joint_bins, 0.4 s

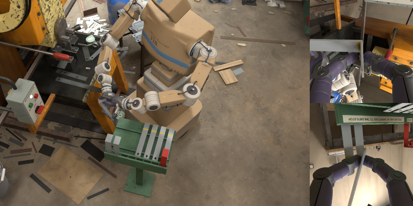R joints 58 6 -61 61 -19 2 -37, 583 106 136, 49 84 -23, -84 53 12, 0, tips 0 -7 145, 0 6 146. L joints 97 28 -82 62 -38 31 -99, 610 78 302, 31 -87 -39, 30 -29 91, 7, tips 0 11 146, 0 -12 146. Torso joints 321. Base. Camera 1111 885 1655, -42 -37 -83, -71 70 5

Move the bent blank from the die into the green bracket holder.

128 128 128 128 128 128 128 0 128 128 128 128 128 128 128 128 128 128 128 128 128 2 128 129 128 128 132 128 128 128 128 128
